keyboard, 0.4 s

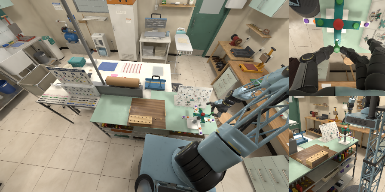R 678 870 433, 0 100 2, 13 -2 99, 15, tips 0 -20 175, 30 96 176, 0 18 177, -30 95 176. Base. Camera 2091, 0 81 59, 100 0 0

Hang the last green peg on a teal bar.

> f33 w4 i1 x14
